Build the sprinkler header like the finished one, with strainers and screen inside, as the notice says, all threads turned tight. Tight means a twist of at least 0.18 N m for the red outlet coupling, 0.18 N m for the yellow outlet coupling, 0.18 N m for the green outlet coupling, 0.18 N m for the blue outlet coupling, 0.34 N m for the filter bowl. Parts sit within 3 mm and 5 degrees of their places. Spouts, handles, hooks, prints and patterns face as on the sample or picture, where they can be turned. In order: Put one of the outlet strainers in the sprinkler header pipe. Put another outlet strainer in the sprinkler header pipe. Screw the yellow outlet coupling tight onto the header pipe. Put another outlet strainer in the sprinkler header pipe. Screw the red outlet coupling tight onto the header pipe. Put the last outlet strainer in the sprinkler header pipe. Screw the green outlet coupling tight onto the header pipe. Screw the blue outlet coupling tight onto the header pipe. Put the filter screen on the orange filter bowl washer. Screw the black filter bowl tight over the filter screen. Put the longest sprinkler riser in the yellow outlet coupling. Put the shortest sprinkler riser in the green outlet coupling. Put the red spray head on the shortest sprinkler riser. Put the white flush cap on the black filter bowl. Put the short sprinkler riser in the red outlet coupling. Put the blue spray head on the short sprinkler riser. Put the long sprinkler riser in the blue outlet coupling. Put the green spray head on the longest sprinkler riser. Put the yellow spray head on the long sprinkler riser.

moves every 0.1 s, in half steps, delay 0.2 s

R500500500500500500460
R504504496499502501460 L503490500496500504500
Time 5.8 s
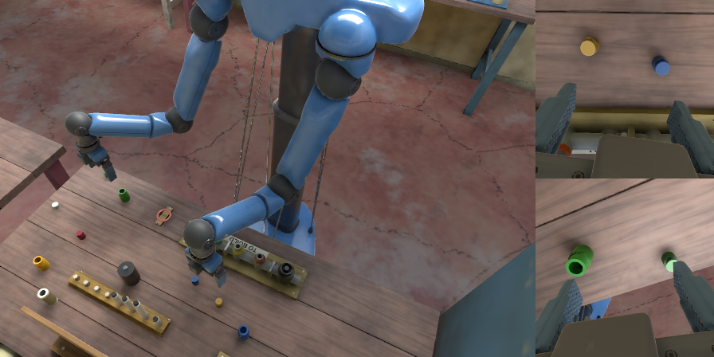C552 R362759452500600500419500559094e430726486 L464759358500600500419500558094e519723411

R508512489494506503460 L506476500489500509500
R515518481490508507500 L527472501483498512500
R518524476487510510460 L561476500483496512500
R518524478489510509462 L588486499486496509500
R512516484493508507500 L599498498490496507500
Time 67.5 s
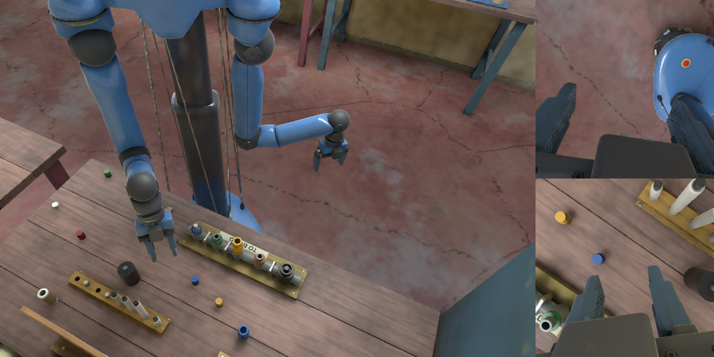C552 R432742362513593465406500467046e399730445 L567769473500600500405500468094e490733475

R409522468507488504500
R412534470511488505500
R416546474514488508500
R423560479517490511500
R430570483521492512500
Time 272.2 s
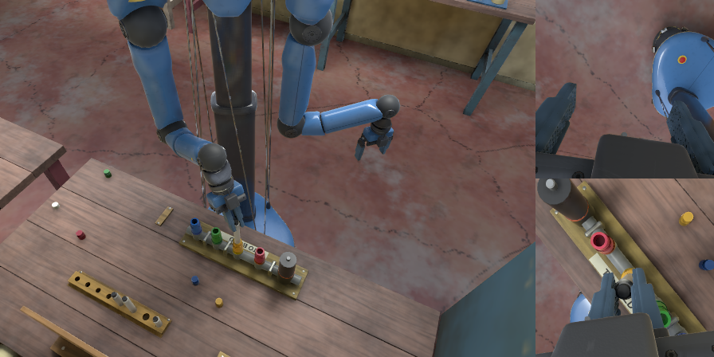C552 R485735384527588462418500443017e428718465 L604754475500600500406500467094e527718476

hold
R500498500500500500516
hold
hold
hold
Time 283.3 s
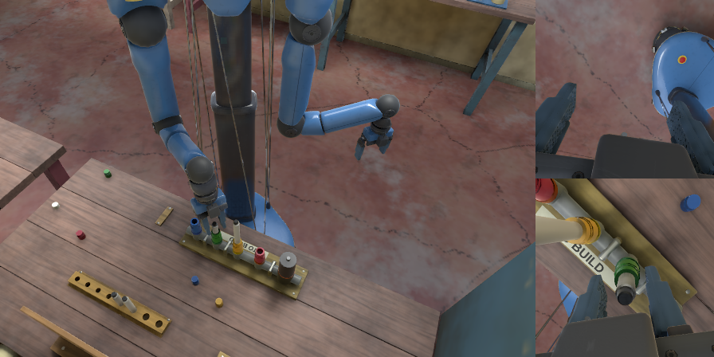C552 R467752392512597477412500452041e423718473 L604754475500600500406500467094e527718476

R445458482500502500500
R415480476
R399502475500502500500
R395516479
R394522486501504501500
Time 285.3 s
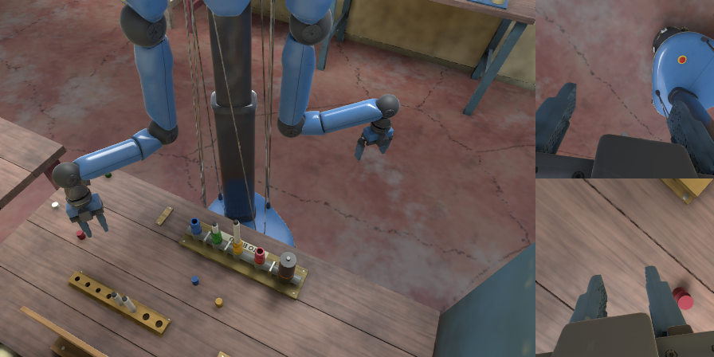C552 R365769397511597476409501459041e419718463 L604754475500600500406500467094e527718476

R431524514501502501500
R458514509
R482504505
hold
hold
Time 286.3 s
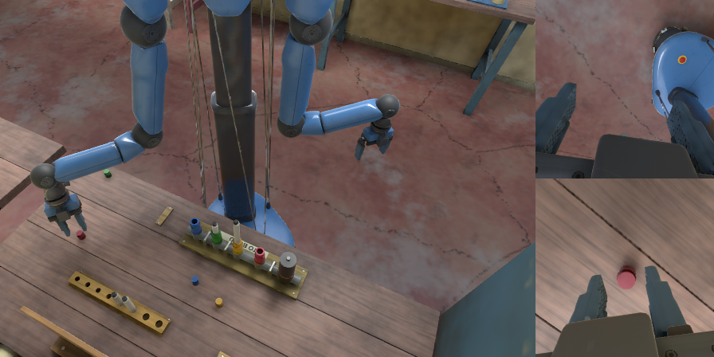C552 R349775401510597477408500460041e409716459 L604754475500600500406500467094e527718476

R500534500
R501518501
hold
hold
hold
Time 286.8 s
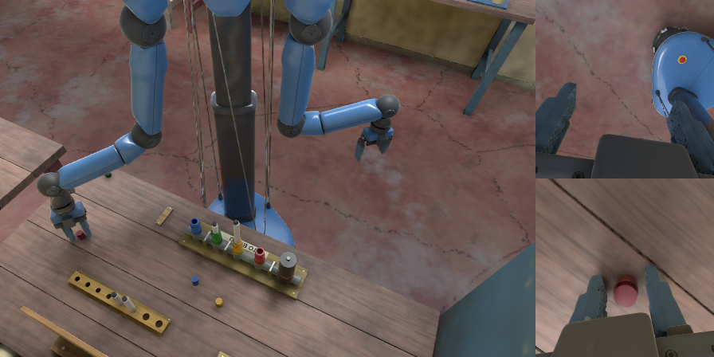C552 R349785401510597477408500460041e409716458 L604754475500600500406500467094e527718476

R500500500500502500460
hold
hold
hold
hold
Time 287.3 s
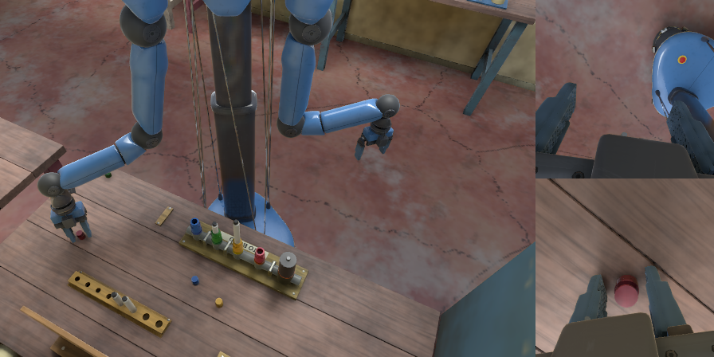C552 R349785401510597477408500461041e409716458 L604754475500600500406500467094e527718476

hold
hold
hold
R500492500
R500476500
R506462500
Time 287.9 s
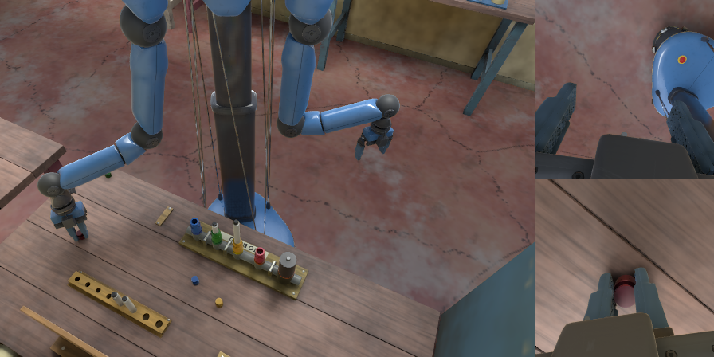C552 R349785401510597477408500461022e409716458 L604754475500600500406500467094e527718476

R517456497
R524462495500498500500
R527476495
R520488497
R508496497499500499500
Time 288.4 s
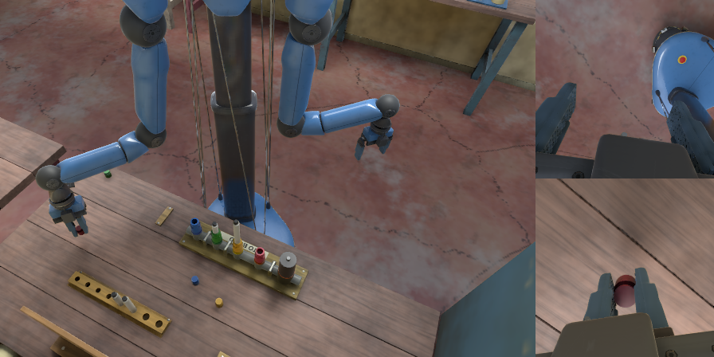C552 R353775400510597477408500460022e412717460 L604754475500600500406500467094e527718476

R501500499
hold
hold
R527490495
R555478489500498500500
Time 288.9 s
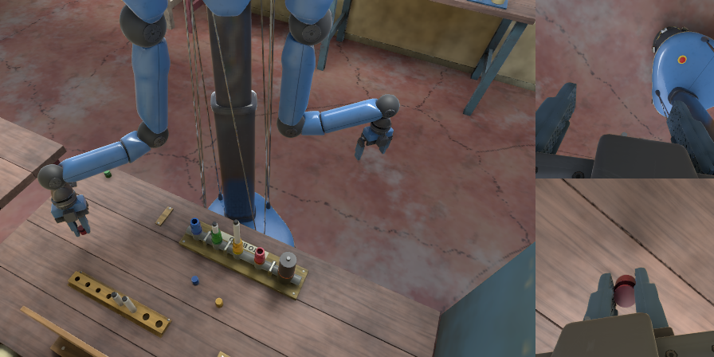C552 R355774400511597476408500460022e413717460 L604754475500600500406500467094e527718476

R578466483
R592460480500498500500
R597460480
R597460480499498499500
R597460480499496499500
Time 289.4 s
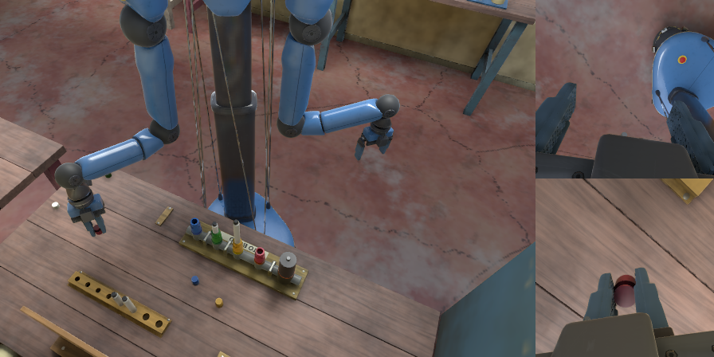C552 R374766396510597477409499459022e422718466 L604754475500600500406500467094e527718476

R597460480
R597460480500498497500
R599460479500498497500
R599460479501496499500
R597460480
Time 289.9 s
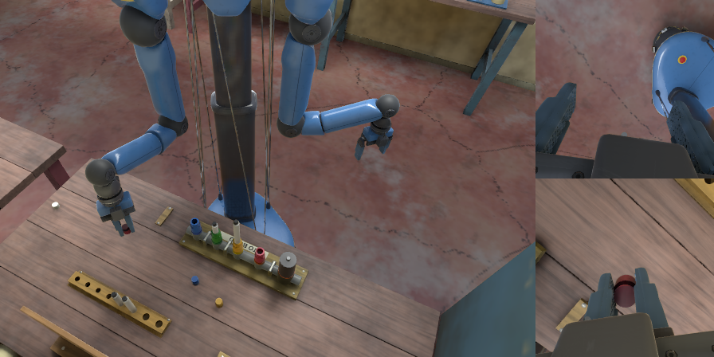C552 R401755390511597477410500457022e427718474 L604754475500600500406500467094e527718476

R597460480499498499500
R599462481499498499500
R602468487
R603472494500496497500
R606478503
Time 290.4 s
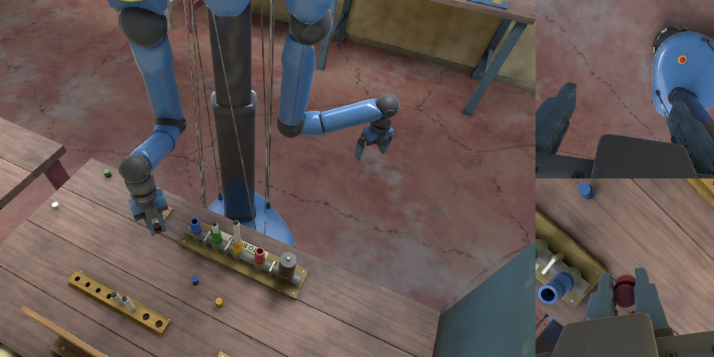C552 R428744385511597477411499455022e425718473 L604754475500600500406500467094e527718476

R606484511
R605492521501498499500
R599500527501496499500
R580504524
R555504520
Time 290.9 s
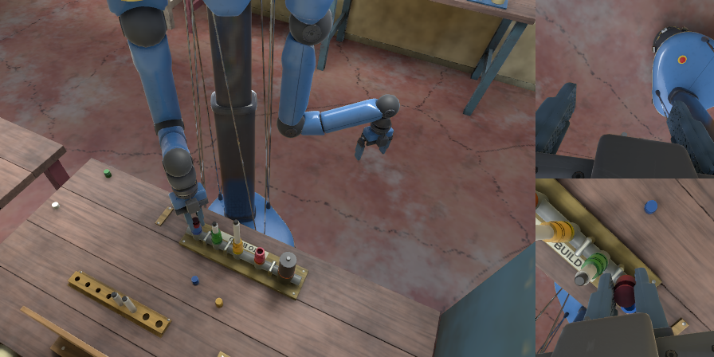C552 R457740389511597477412500453022e425718469 L604754475500600500406500467094e527718476

R528504511
R509502503
hold
hold
R500508500
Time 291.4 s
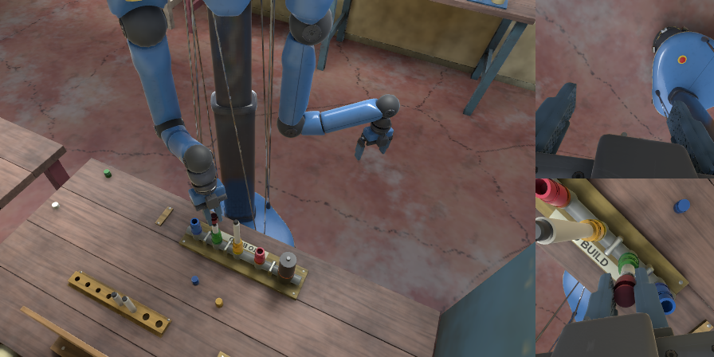C552 R467741392512597478412500452022e425718469 L604754475500600500406500467094e527718476

R500516500
R500516500
R500514500
R499514499
R500514500
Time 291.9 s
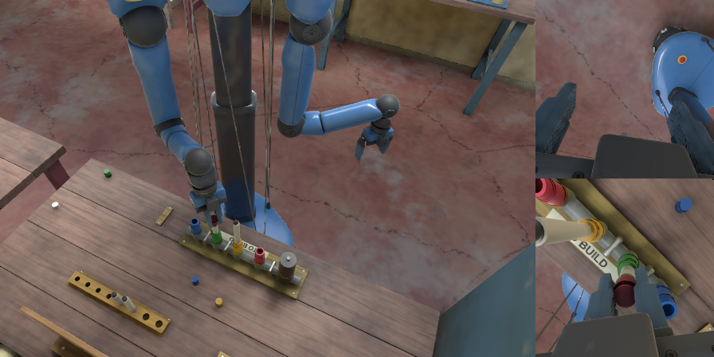C552 R467744392512597478412500452022e425718470 L604754475500600500406500467094e527718476

R499514501
hold
hold
R500520500
R500530500503500503500
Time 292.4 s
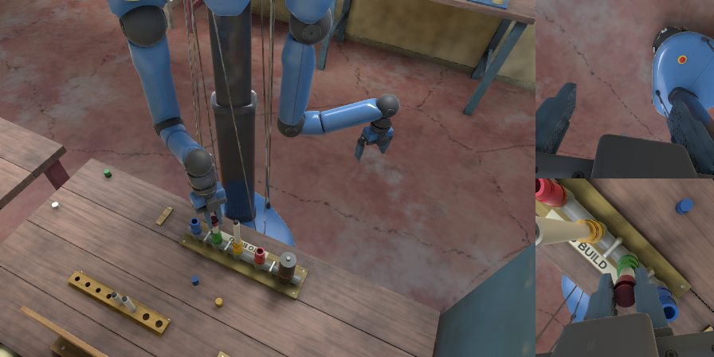C552 R467745392513596477412500452022e424718470 L604754475500600500406500467094e527718476

R499536501506500503500
R499542501
R499534501
R499534501
hold
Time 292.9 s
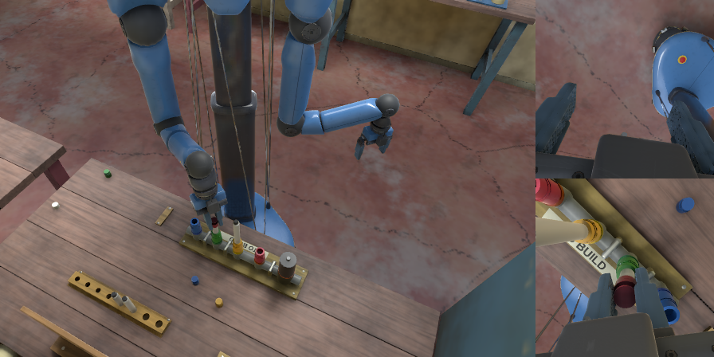C552 R467747392512597477412500452023e424718470 L604754475500600499406500467094e527718476

hold
R499516501503500500500
R499500501500500500500
R500498500
hold
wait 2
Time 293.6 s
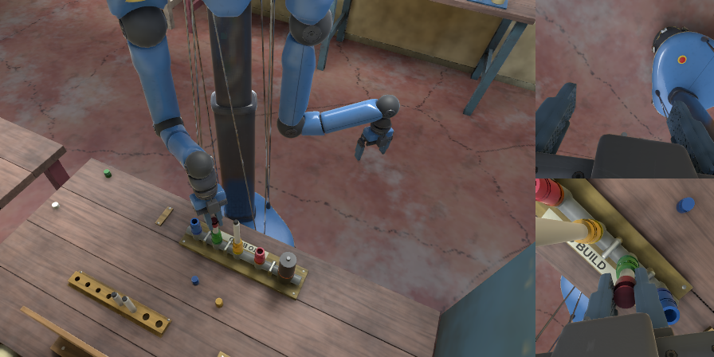C552 R467747392512597478412500452022e424718471 L604754474500600500406500467094e527718476

hold
hold
R500498500500500500518
hold
hold
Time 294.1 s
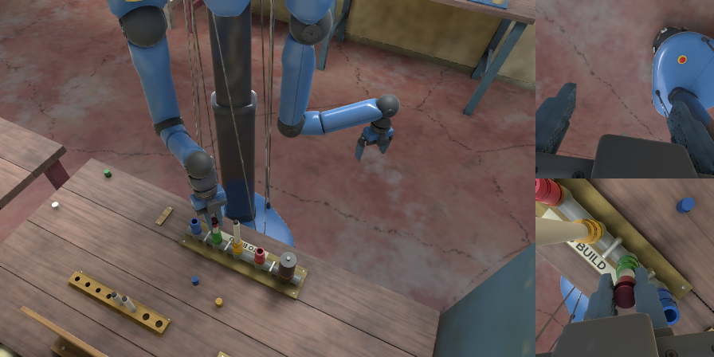C552 R467747392512597477412500452022e424718471 L604754475500600500406500467094e527718476

hold
hold
hold
R499484501
R497458500
